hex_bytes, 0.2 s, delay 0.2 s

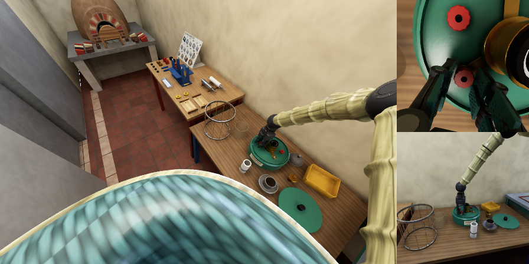R 446 805 515, 0 100 0, 23 0 -97, 32. Base. Camera 1621, 0 80 61, 100 0 0

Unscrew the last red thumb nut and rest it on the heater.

8037FC7FE806805746DCF800800800
